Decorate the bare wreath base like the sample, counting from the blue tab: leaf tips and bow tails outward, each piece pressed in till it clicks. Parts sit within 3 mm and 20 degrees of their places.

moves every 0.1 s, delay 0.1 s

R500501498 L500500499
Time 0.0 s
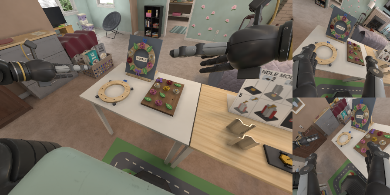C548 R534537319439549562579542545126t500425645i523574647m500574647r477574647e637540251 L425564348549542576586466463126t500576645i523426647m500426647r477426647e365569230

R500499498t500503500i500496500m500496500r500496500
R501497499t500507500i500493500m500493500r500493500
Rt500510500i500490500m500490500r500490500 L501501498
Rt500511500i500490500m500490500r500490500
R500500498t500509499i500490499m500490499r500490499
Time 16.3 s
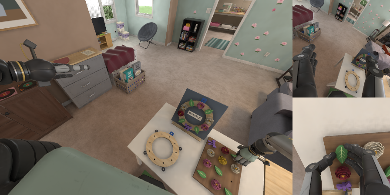C548 R662707298500600500438500422027t500478644i523516646m500524646r477516646e633589248 L425563348549542576586466463126t500576645i523426647m500426647r477426647e365569230

R499477499502500499500i500487495m500485495
R496475498505499497500t500526489r500486495
R491479497508496495500t500526488i500486495
R480485496510490494500t500527488m500484495r500486494
R466493496512484492500t500518490i500490496m500489497r500490496
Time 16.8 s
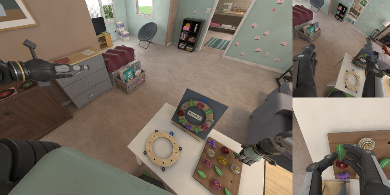C548 R661697298504600505439506421022t500482643i523514645m500522646r477514646e640581236 L425563348549542576586466463126t500576645i523426647m500426647r477426647e365569230

R453499495511479492500t500512495i500492498m500491498r500492498
R454501495508480493500t500486510i500508506m500505504r500508506e504493480
R476501498504489497500t500487510i500507506m500501503r500507506
Rt500490508i500505505m500499502r500505505
Rt500497504i500498502m500496501r500499502
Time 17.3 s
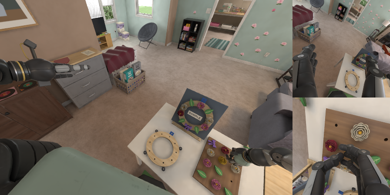C548 R642694297512596525468527409002t500495641i523506645m500515646r477505645e644576223 L425563348549542576586466463126t500576645i523426647m500426647r477426647e365569231

Rt500502501i500497500m500495500
Rt500503501i500498500m500495500r500498500
Rm500494500
Rm500495500
Rt500496502i500508503m500501502r500508503
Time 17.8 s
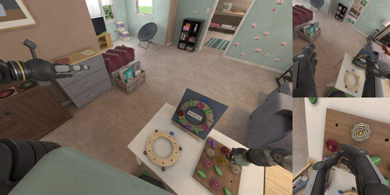C548 R642694297511596525468527409000t500493645i523504647m500509647r477504647e644576222 L425563348549542576586466463126t500576645i523426647m500426647r477426647e365569231

Rt500478507i500526507m500521505r500527507
Rt500459507i500563502m500543505r500563502
Rt500442500i500579488m500558498r500579488
Rt500455497i500565481m500545495r500565481
Rt500469494i500537482m500529493
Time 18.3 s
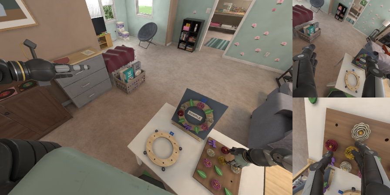C548 R642694297511596525468527409068t500460653i523559652m500545653r477559652e644576222 L425563348549542576586466463126t500576645i523426647m500426647r477426647e365569230

Rt500480494i500516489r500516489
Rt500486495i500512490r500510492
Rt500493496i500509493m500501499r500509493
R501501500500499499500t500501498m500496500r500506495
R503501500499499498500t500506499m500493500
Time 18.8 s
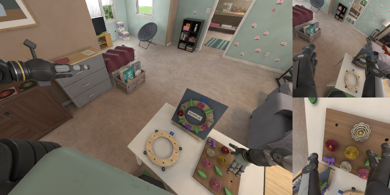C548 R642694297511596525468527409126t500426646i523598632m500574647r477598633e644576222 L425563348549542576586466463126t500576645i523426647m500426647r477426647e365569231

R509500502496496495500t500509499m500491500
R516500504494493491500t500510499m500490499
R523501505492490486500t500509500m500489500
R529501506491487483500t500508500m500489500
R531500507491485481500t500506500m500489500
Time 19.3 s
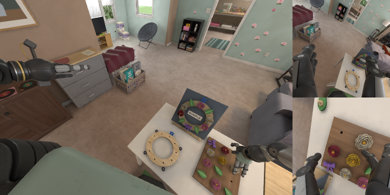C548 R649694298522596518481523404104t500437645i523603629m500560647r477602629e643577228 L425563348549542576586466463126t500576645i523426647m500426647r477426647e365569231

R532501507492484479500t500506500m500489500
R531501507494484478500t500506500m500489500
R531502506496484478500t500507499m500488500
R531502505498483478500t500508499m500488500
R532502504499482477500t500509500m500488500e498502506
